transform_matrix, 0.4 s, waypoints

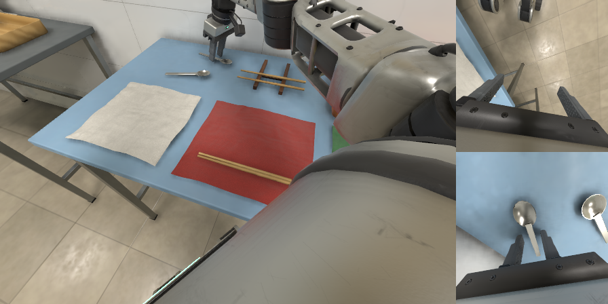R 651 -409 20, 25 7 -97, -27 96 0, 35. L 411 219 135, 0 0 -100, 0 100 0, 110. Base. Head -37 54. Camera 98 -44 336, 46 -35 -81, -60 -80 0
right matrix: -0.931 -0.267 0.248 0.651 -0.258 0.964 0.069 -0.409 -0.257 0.001 -0.966 0.020; gripper: 0.035
left matrix: -1.000 0.000 0.000 0.411 0.000 1.000 0.000 0.219 0.000 0.000 -1.000 0.135; gripper: 0.110
base: 0.000 0.000 0.000
head: -0.649 0.951

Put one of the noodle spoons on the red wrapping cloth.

right matrix: -0.931 -0.267 0.248 0.652 -0.257 0.964 0.069 -0.409 -0.257 0.001 -0.966 0.012
